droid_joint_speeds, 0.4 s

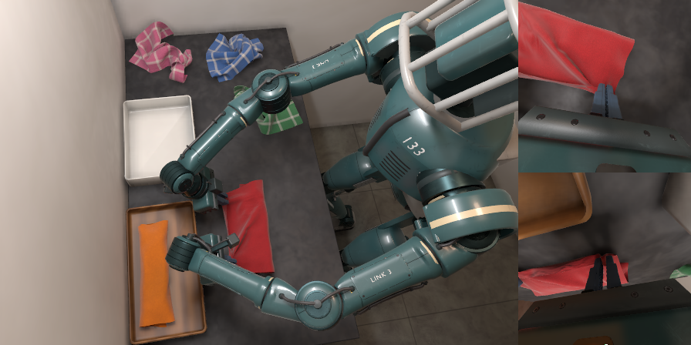R joints 75 -5 -91 32 100 -102 37, 487 -21 29, -49 -1 -87, 1 -100 1, 8. L joints 75 19 -90 54 -81 102 -144, 486 159 29, -49 0 -87, -1 100 0, 2. Torso joints 319. Camera 511 372 1063, -12 -40 -91, -99 15 6

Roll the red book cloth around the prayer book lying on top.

[0.00, 0.00, 0.01, -0.05, 0.00, -0.03, -0.06, 0.73, 0.00, 0.00, -0.01, -0.06, 0.00, 0.03, -0.05, 0.82, 0.000]
